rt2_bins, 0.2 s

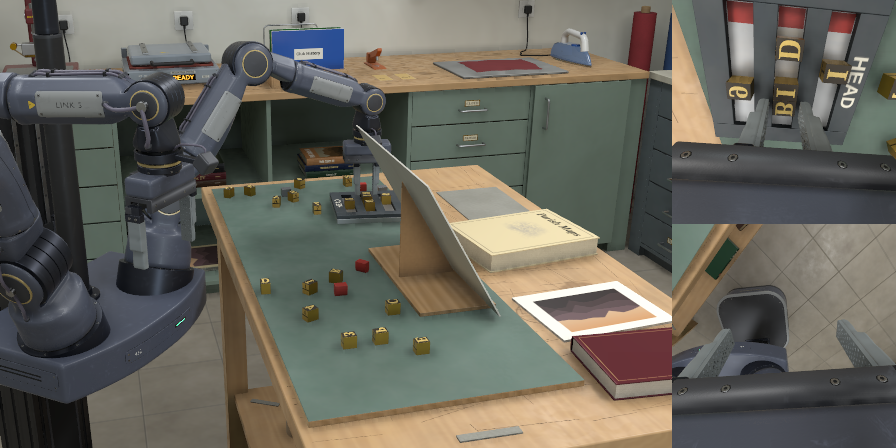R 380 -245 1095, 0 0 -100, -1 -100 0, 110. L 353 613 919, -1 1 -100, -86 -51 0, 31. Base. Camera 1107 -1228 1587, -39 85 -36, 91 41 0

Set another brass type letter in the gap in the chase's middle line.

0 128 128 128 128 128 128 0 127 122 140 128 128 126 162 128 128 128
